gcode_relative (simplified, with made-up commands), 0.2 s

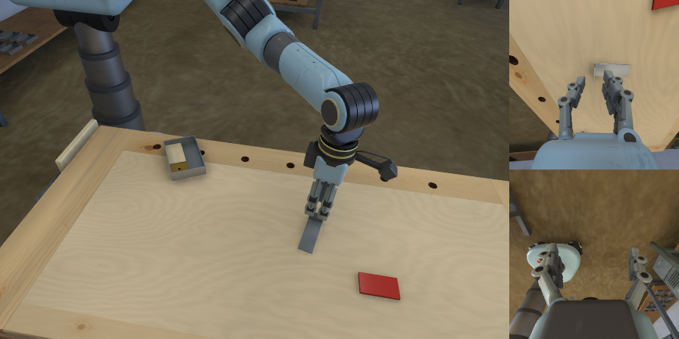R 486 -406 69, 0 0 -100, 0 -100 0, 104. L 465 691 53, 1 -1 -100, 98 -21 2, 32. Camera 897 602 556, -71 -8 -70, -15 99 5

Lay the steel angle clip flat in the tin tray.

T1 G91 G1 X0.0 Y0.1 Z0.0
T2 G91 G1 X0.0 Y0.1 Z0.0
